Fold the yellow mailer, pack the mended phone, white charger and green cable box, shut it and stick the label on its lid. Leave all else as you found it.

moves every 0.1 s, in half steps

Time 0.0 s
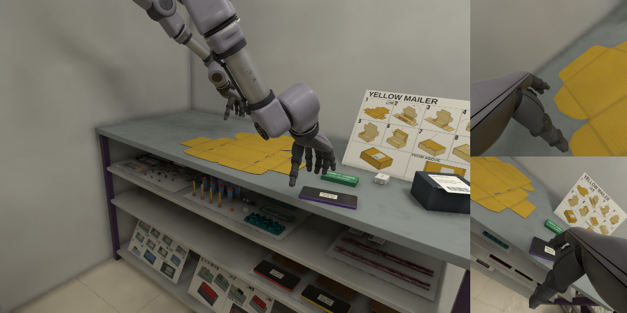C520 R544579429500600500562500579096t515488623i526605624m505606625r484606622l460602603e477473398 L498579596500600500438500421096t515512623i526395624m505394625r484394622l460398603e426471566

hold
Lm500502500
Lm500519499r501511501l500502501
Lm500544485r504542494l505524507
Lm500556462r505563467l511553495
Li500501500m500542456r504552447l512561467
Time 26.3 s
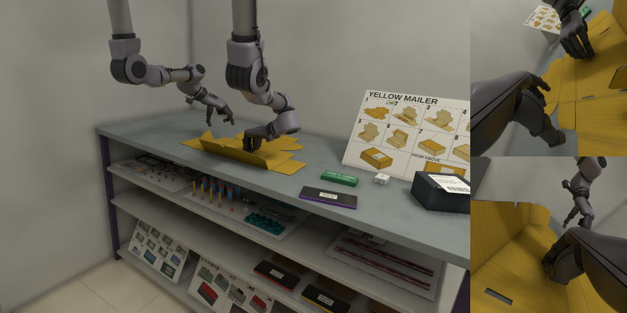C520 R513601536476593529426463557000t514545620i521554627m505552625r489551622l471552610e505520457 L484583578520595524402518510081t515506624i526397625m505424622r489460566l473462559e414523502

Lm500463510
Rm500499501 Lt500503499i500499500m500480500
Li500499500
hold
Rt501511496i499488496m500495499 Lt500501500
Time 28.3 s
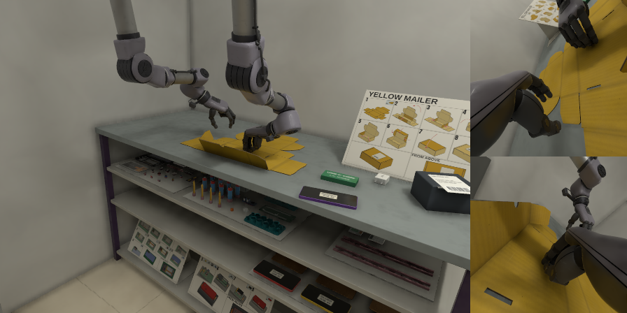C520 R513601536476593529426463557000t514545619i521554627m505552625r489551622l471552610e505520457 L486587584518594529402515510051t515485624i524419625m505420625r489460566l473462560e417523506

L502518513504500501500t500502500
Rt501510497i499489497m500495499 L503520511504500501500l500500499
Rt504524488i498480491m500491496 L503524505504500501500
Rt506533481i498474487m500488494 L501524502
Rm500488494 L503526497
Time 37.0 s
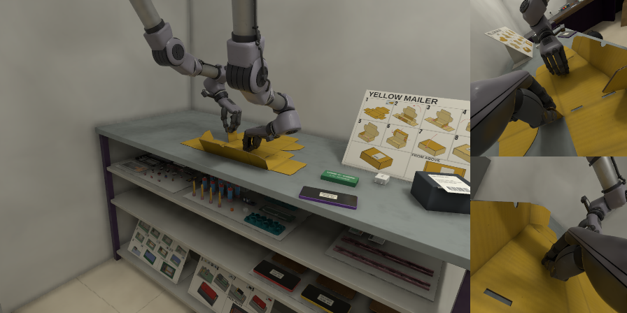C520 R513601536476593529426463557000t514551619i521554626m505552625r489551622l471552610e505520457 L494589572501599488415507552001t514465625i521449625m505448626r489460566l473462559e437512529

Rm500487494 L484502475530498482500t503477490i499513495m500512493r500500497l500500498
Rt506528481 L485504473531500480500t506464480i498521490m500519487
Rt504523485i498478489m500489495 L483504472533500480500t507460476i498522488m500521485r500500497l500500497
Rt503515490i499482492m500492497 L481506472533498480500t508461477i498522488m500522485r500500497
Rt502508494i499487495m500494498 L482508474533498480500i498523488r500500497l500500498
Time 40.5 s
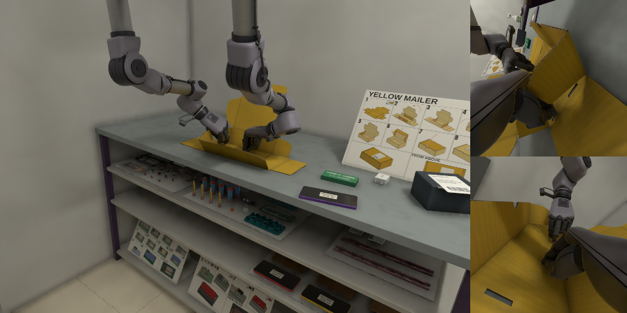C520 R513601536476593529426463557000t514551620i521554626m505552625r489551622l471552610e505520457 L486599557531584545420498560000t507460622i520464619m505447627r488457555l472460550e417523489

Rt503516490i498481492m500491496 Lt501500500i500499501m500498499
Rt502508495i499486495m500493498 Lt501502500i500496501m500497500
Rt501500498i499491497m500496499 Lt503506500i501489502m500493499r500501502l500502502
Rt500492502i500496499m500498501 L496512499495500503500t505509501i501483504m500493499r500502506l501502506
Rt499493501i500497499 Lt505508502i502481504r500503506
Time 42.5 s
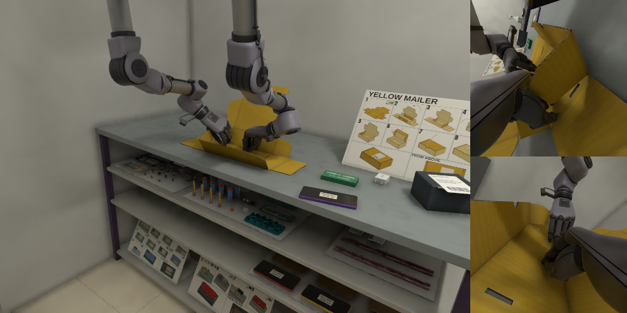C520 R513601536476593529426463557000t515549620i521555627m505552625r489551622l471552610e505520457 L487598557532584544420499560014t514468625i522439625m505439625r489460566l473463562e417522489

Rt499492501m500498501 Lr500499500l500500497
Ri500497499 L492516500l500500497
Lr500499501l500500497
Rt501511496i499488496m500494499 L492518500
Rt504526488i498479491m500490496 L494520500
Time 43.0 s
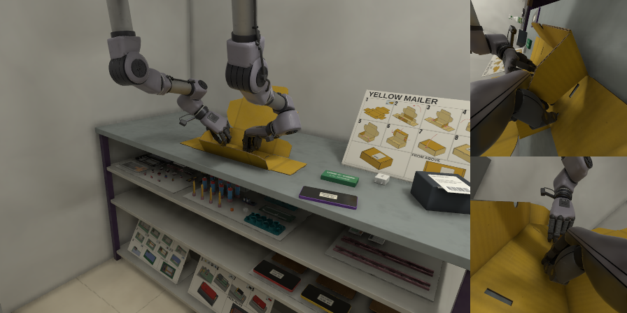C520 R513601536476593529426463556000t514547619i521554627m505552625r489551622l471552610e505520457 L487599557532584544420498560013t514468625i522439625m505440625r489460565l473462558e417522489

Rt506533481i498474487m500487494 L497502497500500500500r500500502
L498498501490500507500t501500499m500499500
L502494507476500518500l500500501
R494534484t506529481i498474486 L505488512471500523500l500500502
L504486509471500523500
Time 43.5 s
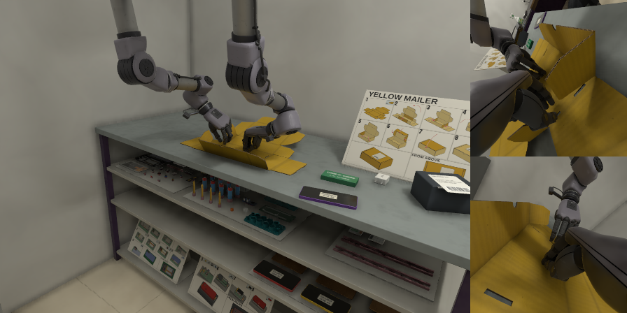C520 R513601536476593529426463557000t514551619i521554627m505552625r489551622l471552610e505520457 L487597559524591533421499561013t515467624i522439625m505439625r489460567l473462558e422522495

Rt506529482i498473486 L503486511471498521500
Rt505525484i498476488m500488495 L505486512471498521500
Rt504518489i498480491m500490496 L505488512471500523500
Rt502510494i499485495m500493498 L505490512471500523500
Rt501502497i499490497m500495499 L506490514471500521500
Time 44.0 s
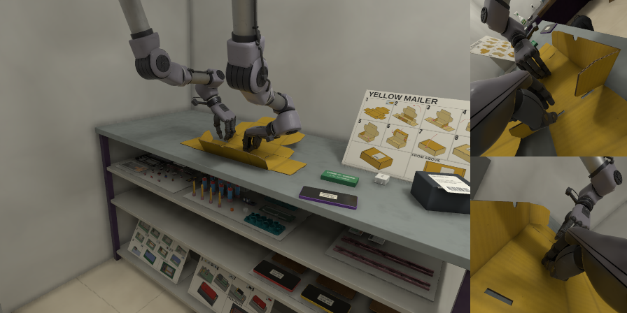C520 R513601536476593529426463557000t514550620i521555627m505552625r489551622l471552610e505520457 L488594562504600507421499561014t515468624i522439625m505439625r489460567l473462559e431520510

Rt500494501i500495499m500497501 L506490514473500521500
Rt500493501i500498499m500498501 L506492516473500521500
Rt501503499i499493498m500496500 L506494514471500521500
Rt503519491i499484493m500492498 L504494509479500515500
Rt506532481i498476487m500488495
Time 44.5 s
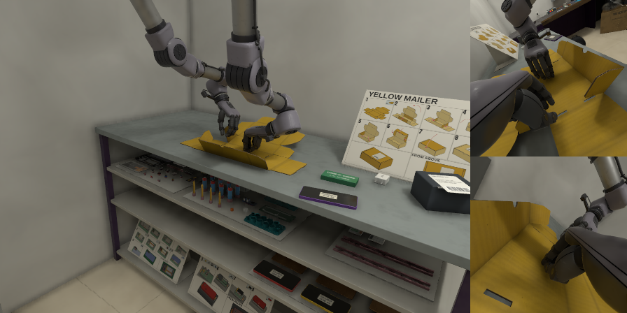C520 R513601536476593529426463556000t514548619i521553626m505551625r489551622l471552610e505520457 L490591565486598482421500561014t515468624i522439625m505439625r489460567l473462559e441511529

Rt506532481i498475487 L497502495
hold
Rm500487494
hold
Ri498473486 L496502499t500503500i500496500m500496500
Rt506529482 L492498506503498497500
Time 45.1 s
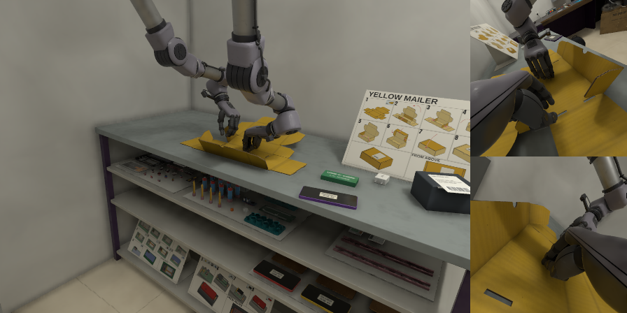C520 R513601536476593529426463557000t514551619i521554626m505552625r489551622l471552610e505520457 L489591566487598483421500561017t515469624i522437625m505437625r489460567l473462559e441510530

Rt505525484i498476488m500488495 L490494512507496491500
Rt504518489i498480491m500491496 L495494511512494489500
Rt502511493i499485494m500493498 L503494511515492485500
Rt501503497i499490497m500495499 L505496512516492482500
Rt500494501i500495499m500498501 L504498509516492482500
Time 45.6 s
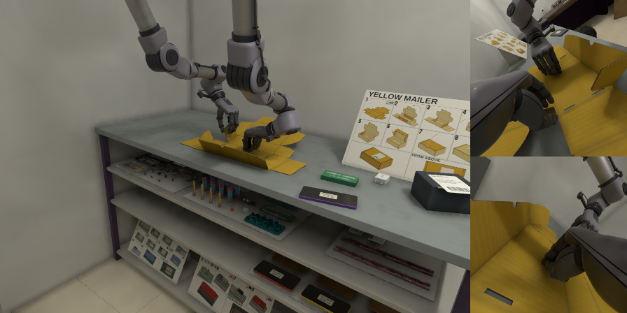C520 R513601536476593529426463556000t514549620i521554627m505552625r489551622l471552610e505520457 L491589570501600495417504556020t515470624i522435625m505435625r489460567l473462559e435515525

Rt499492501i500497499m500499501 L505496510516490482500
L506496508515492485500
Rt501503499i499493498m500497500 L501500504509496492500
Rt503519491i499485493m500492498 L499502498503498497500
Rt506532481i498476487m500488495
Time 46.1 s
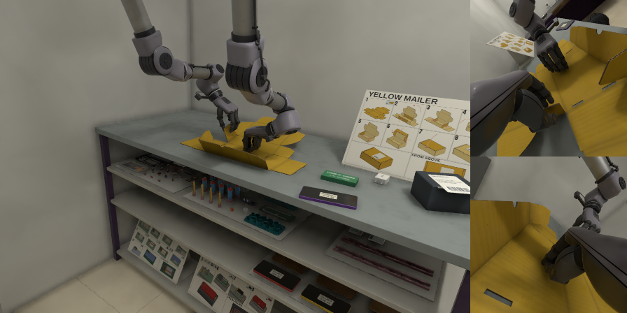C520 R513601536476593529426463556000t514548619i521553626m505551625r489551622l471552610e505520457 L492588573509599504415506552020t515470624i522435625m505435625r489460567l473462559e431517520

Rt506531482
Li500501500m500501500
Rt506528482i498474487 L499502496t500497500i500504500m500504500
Rt506528482m500487494
Li500505500m500504500
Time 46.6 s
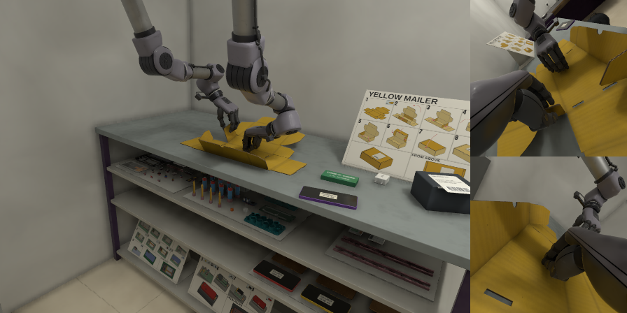C520 R513601536475593529426463557000t515551619i521554626m505552625r489551622l471552610e505520457 L492588573509599504415506552014t515468624i522439625m505439625r489460567l473462559e431518520

Rt506529482i498473486 Lt500497500i500505500m500504500
Rt504522487i498478489m500489495 Li500505500m500504500
Rt503514492i499482493m500492497 Lt500498501i500505500m500504501
Rt502506496i499487496m500494499 Lt500497501i500505500m500504500
Rt500498499i499492498m500496500 Lt500497500i500505500m500505500
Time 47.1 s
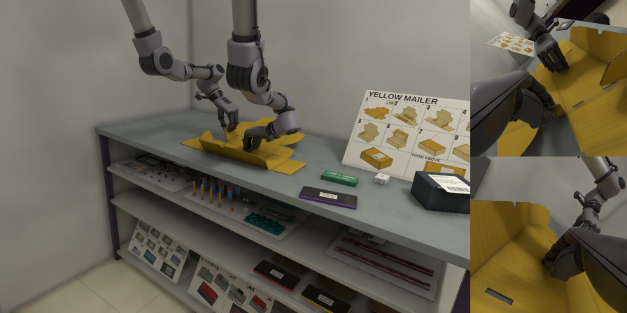C520 R513601536476593529426463556000t514549620i521554627m505552625r489551622l471552610e505520457 L492588573509599504415506552005t515465625i521446625m505445625r489460567l473462559e431518520

Rt500492502i500496499m500498501 Lt500495500i500504500m500506500
Rt500493501i500498499 Lt500494500i500503500
L499502496t501490497i500505498m500504498r500500499
Rt502511495i499489496m500494499 Lt503474488i499512494m500511492r500500497l500500498
Rt504526487i498481491m500490497 L500504494t506461477i498520489m500518487
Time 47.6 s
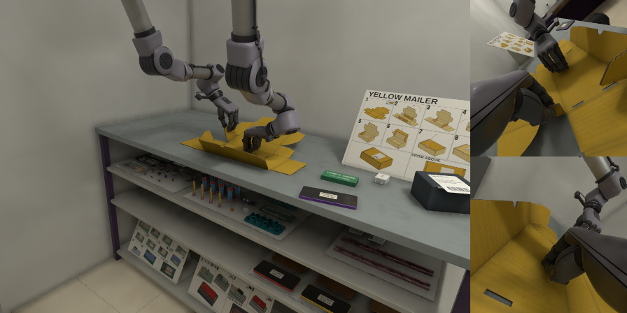C520 R513601536476593529426463556000t514546619i521552626m505551624r489551622l471552610e505520457 L492588573509599504415506552000t515462624i521449625m505447626r489460566l473462559e431517520

Rt506532481i498476487m500488495 Lt506460475i498521488m500520486r500500497l500500497
Rt506531481 Li498522489m500521487r500500497
L497500497t507461477r500500497l500500498
L499500496r500500497l500500498
Rt506528482m500487494 L498502493502500499500i498522488r500500497l500500498
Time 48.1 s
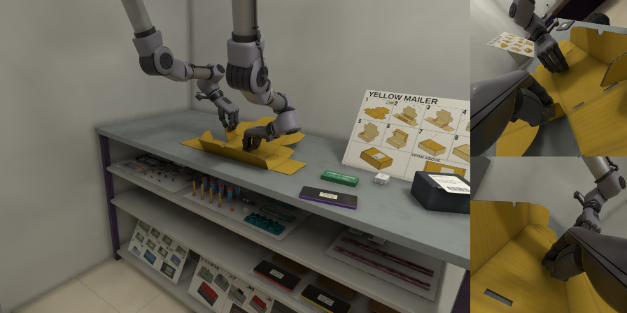C520 R513601536475593529426463557000t514551619i521554626m505552625r489551622l471552610e505520457 L493588572510599504415506552000t514460624i521449625m505448625r489460560l473462555e431518520

Ri498473487 L491502487515500492500
Rt506529482i498473486 L485502479527498485500r500499497l500499498
Rt505522487i498478490m500489496 L483504472533498480500
Rt503514492i499482493m500492497 L482506474533500480500
Rt502507495i499487495m500494498 L482510476531500480500t508461477r500499499l500499498
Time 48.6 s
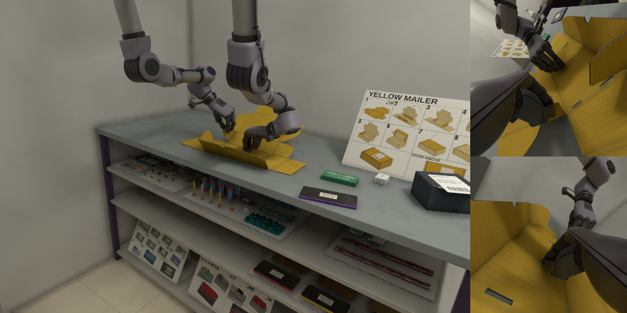C520 R513601536476593529426463557000t514550620i521554627m505552625r489551622l471552610e506520457 L491588568524593529416506553000t514460624i521449625m505448625r488459557l473461553e423522504

Rt501498499i499492498m500496500 L482512474533500480500
Rt500492502i500496499m500498501 L480516474533500480500
Rt499493501i500497499 L481520472528500483500
L479524471516504496500
Rt501504499i499493498m500496500 L480530467502508509500
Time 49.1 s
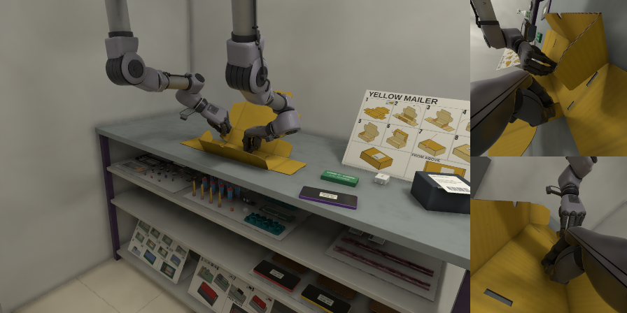C520 R513601536476593529426463556000t514545619i521553626m505551624r489551622l471552610e505520457 L488591563535580548417503556000t514460624i521449625m505448624r488458556l472461551e415523490

Rt503519491i499484493m500492498 L480538467494510515500
Rt506532481i498476487m500488495 L480542469491508516500
Rt506531481i498475487 L486534477492506512500t509460476m500517490r500499499l500499499
hold
R495532482t506529482 L494512492497500503500
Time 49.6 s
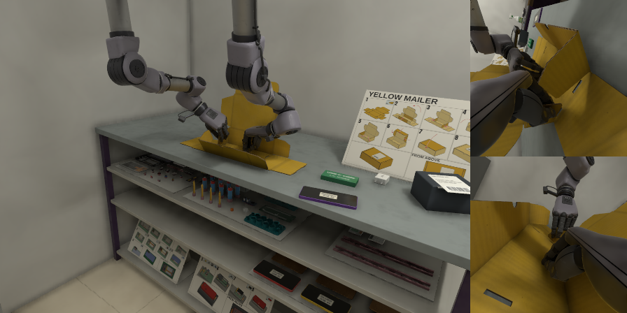C520 R513601536476593529426463557000t514550619i521554626m505552625r489551622l471552610e505520457 L485595559531584544420498560000t514461624i521449625m505450622r488457556l472460550e416523489

Rm500487494 L494512492
Ri498474486
Rt506529482i498473486 Li498523488m500516492
Rt505522487i498478490m500489496 L496520491
Rt503514492i499482493m500492497 L499526489
Rt502507495i499487495m500494498 L501526490
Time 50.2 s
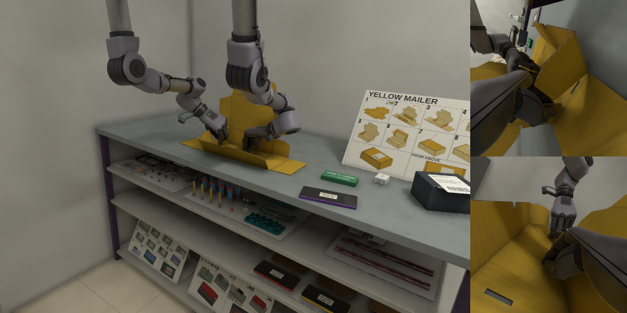C520 R513601536476593529426463557000t514551620i521554627m505552625r489551622l471552610e505520457 L485596559531584545420498560000t515460624i521449625m505450623r488457555l472460550e416523489

Rt500498499i499492498m500496500 L500522492
Rt500492501i500496499m500498501 L500522494t506460476i498522488m500517491
Ri500497499m500499501 L500524494
Rt499494501 L500526494
Rt501504499i499493498m500497500
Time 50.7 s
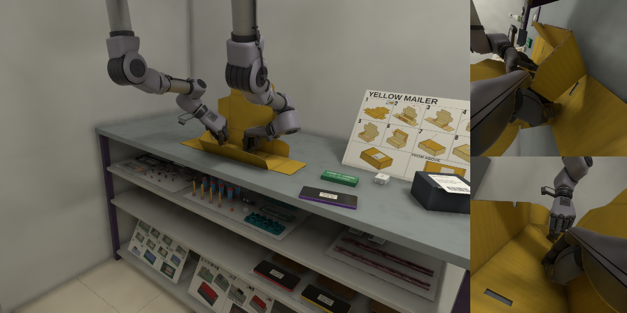C520 R513601536476593529426463556000t514545620i521554627m505552625r489551622l471552610e505520457 L486598558531584545420498560000t514461624i521449625m505450622r488457555l472460550e417522489

Rt503520491i499483493m500492497 L499526496
Rt506533481i498475487m500488494
Ri498475487
hold
R498496491496500499500t506527483i498475488r500501500
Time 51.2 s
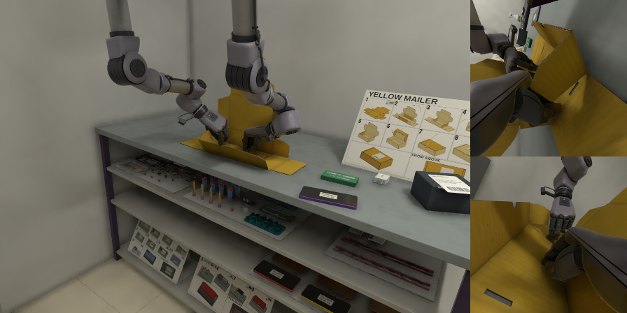C520 R513601536476593529426463557000t514550619i521554626m505552625r489551622l471552610e505520457 L486598558531584545420498559000t514461624i521449625m505450622r488457555l472460550e417522489

R498474477492506498500t503512493i499487494m500498498r499508501l499507501
R501448467492514498500t501485503i501511501m500513501r498518501l497515501 L499526496
R508428459492524500500t499466504i502524500m500524501r498521500l495524500
R511414455491530502500t499465504i502523500r499514499l496519499
R505414452493534504500t500475502i502517499m500515500r499510499
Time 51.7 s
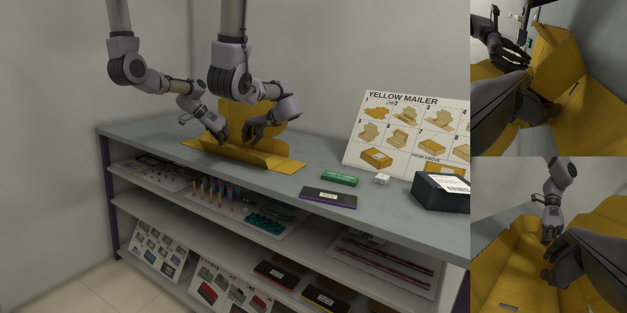C520 R514586528480595526436468570033t514524623i523572626m505572626r487571622l466574610e493523442 L486598558531584545420498559000t513461624i521449625m505450622r488457555l472460550e417523489

R495428445493532509500t501491500r499507500l499504499 L499528496
R472458430496524513500
R453488418501518519500t500500501
R444508413504514524500i500499500
R451522424502512521500t500501501
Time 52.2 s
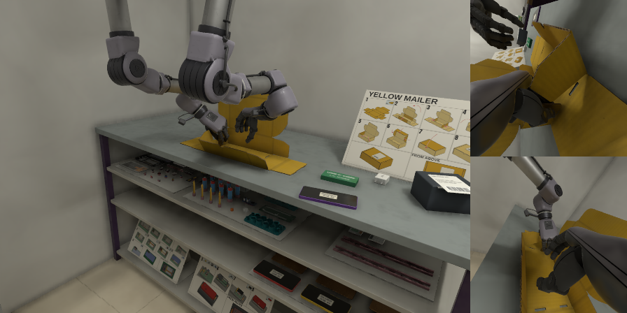C520 R506577509473592528457462582048t515515624i523579626m505578626r486578622l465578609e481520419 L486598558531584545420498559000t513461624i521449625m505450622r488457555l472460550e417523489

R471552454502508515500
R489574480
R501552496
R501518496
hold
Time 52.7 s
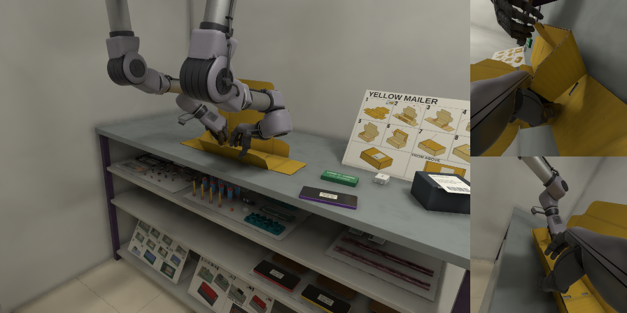C520 R502588504468590530463459583047t515516624i523578626m505578626r486578622l465578609e483520414 L486598558531584545420498559000t513461624i521449625m505450622r488457555l472460550e417523489

hold
hold
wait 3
R509498511
R518494524
R522494531501500502500
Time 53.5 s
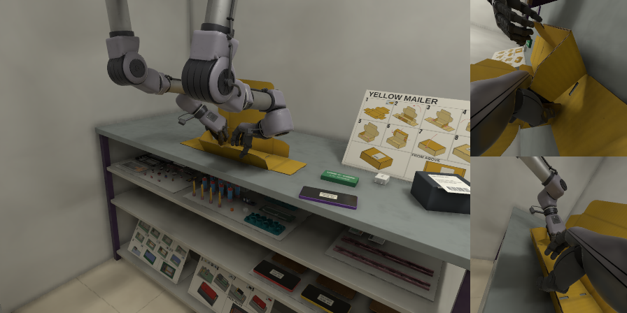C520 R504588506468590530463459583047t515516624i523578626m505578626r486578622l465578609e485520416 L486598558531584545420498559000t513461624i521449625m505450622r488457555l472460550e417523489

R520494531
R522494531
R520494531
R513496518
hold
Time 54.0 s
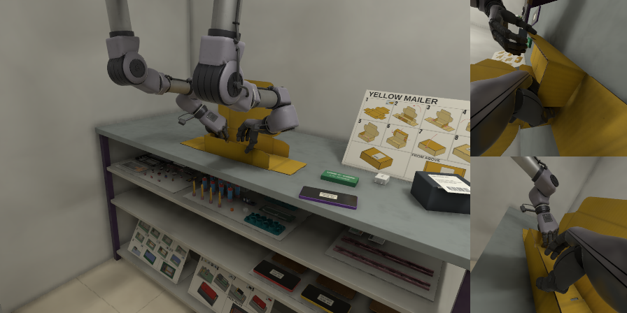C520 R508586514467589531463458583048t515515625i523578626m505578626r486578622l465578609e489522423 L486598558531584545420498559000t513461624i521449625m505450622r488457555l472460550e417523489

hold
hold
L498528493501502498500
L496530491512502489500
L495530490520500481500
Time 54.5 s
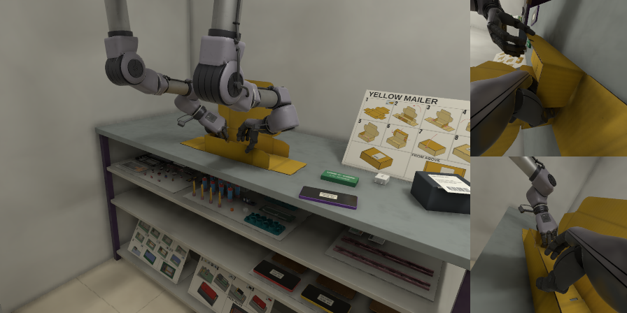C520 R508586514467589531463458583048t515515625i523578626m505578626r486578622l465578609e489522423 L486598558534581548420498560000t513461624i521449625m505450623r488457555l472460550e415523488

L495530490523500479500
L495528490517500484500
hold
Rt499502499
L498524493498502501500
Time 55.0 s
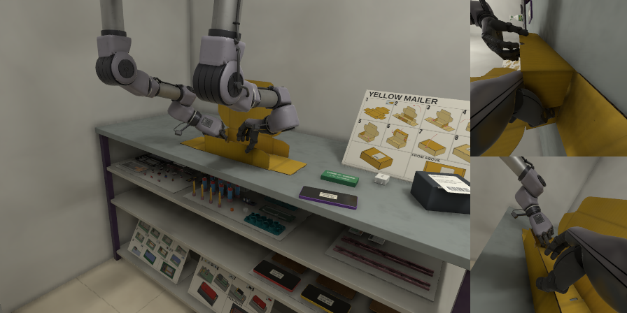C520 R508586514467589531463458583048t515515625i523578626m505578626r486578622l465578609e489522423 L485598558544567560419500559000t513461624i521449625m505450624r488457555l472460550e410522485

hold
hold
hold
L498526493500502500500
Rt499502500 L498526493502502499500
L498526493502502499500
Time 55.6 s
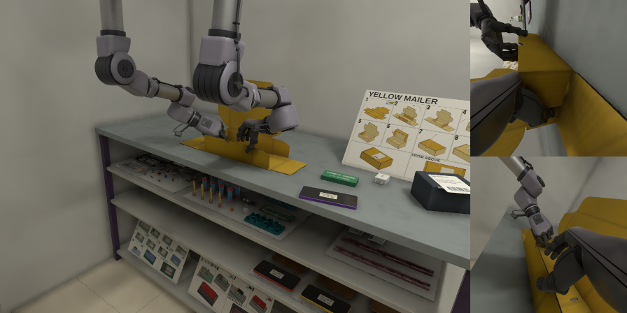C520 R508586514467589531463458583047t515515624i523578626m505578626r486578622l465578609e489522423 L485598558545564562419500559000t512461624i521449625m505450624r488457555l472460550e409522485

hold
hold
R504470466494506498500
R513442439487514496500
R549442445475524501500
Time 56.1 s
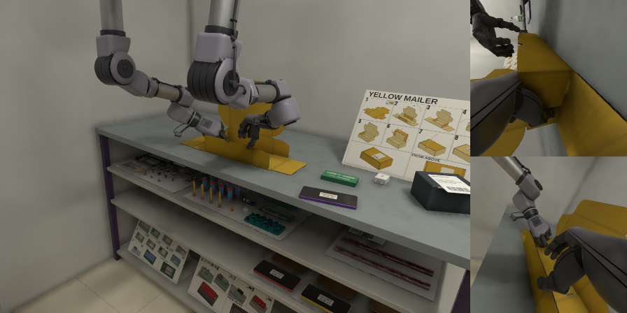C520 R510580507470591528467462587046t514517624i523578626m505578626r486578622l465578609e486520416 L485598558545564562419500559000t512461624i521449625m505450624r488457555l472460550e409522485

R591460480466530509500t501499501
R622476504460534516500
R627494513458534517500
R626502517458534517500
R622504518460532518500
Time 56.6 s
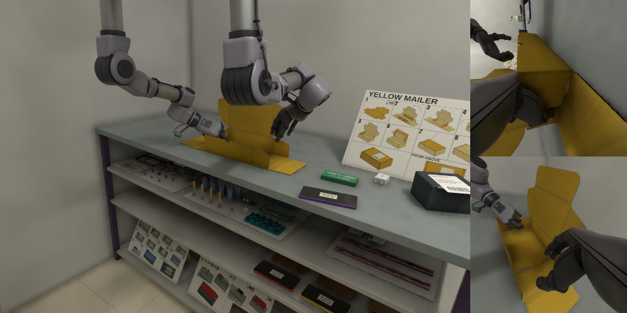C520 R536575507464593507495490599047t515516625i523578626m505578626r486578622l465578609e507522421 L485598558545564562419500559000t512461623i521449625m505450624r488457555l472460550e409522485

R574502509476520510500
R529500502491508504500
R499502496498502499500
hold
hold
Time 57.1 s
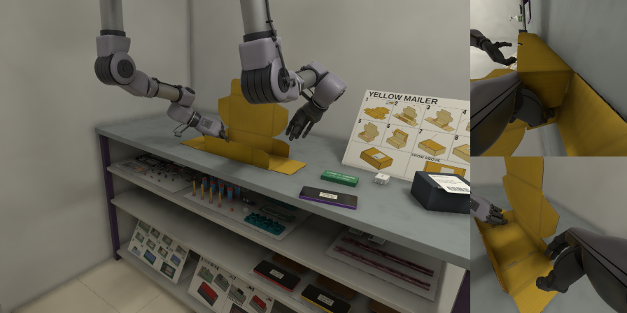C520 R549575509459591498508505600047t515516625i523578626m505578626r486578622l465578609e515522426 L485598558545564562419500559000t512461623i521449625m505450624r488457555l472460550e409522485

hold
hold
hold
R499502498
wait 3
Rt500499500i500501500m500499499
Rt500493500i501508501m500490495r500494498l500499500
Rt500483500i502518501m500474480r502477487l503484497
Rt500476499i502523499m500468461r502465467l507465483
